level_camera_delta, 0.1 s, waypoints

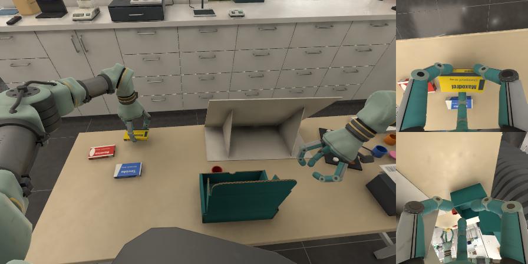R 324 484 321, -49 86 -11, -57 -42 -71, 36, tips 0 -26 133, 23 13 132, -22 13 132. L -253 567 561, 0 100 -4, 86 2 51, 58, tips 0 33 145, 26 -13 145, -42 -23 147. Base. Camera 623, 0 72 70, 100 0 0

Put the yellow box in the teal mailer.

R500501500500500500501t500499500i500500500m500500500 L532492477500500500485t499498499i494492499m522515495 B500500500
